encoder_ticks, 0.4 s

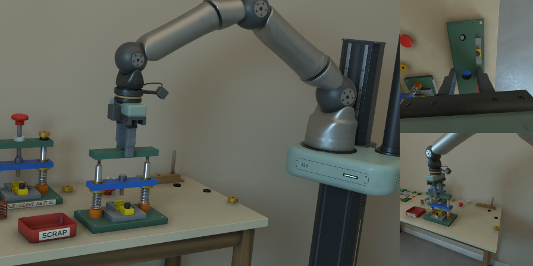R joints 29 50 8 69 -7 61 0, 629 -273 979, 0 0 -100, 36 93 0, 37. Torso joints 579. Base. Camera 1640 654 1304, -80 -56 -19, -59 80 9
2381,2622,2139,2830,1967,2745,2052,37,579,0,0,2048

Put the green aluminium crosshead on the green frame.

2381,2629,2138,2834,1967,2734,2052,27,579,0,0,2048
